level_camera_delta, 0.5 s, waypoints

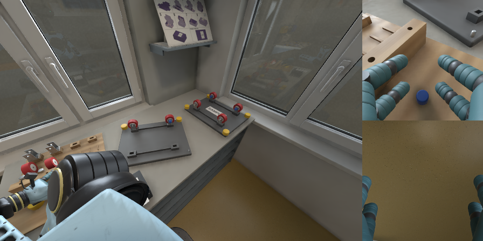R 329 693 -231, 0 100 1, 57 -1 82, 112, tips 19 -66 131, 19 66 131, -19 66 131, -19 -66 131. L -493 541 251, 39 44 81, 90 0 -43, 33, tips 19 25 131, 19 -24 131, -19 -24 131, -19 24 131. Base. Head 44 41. Camera 1266, 0 65 76, 100 0 0

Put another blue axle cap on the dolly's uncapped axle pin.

R500500500500500500500t500500500i500500500m500500500r500500500 L500500500502500499499i500500500m500500500r500499500 B500500500 E499500
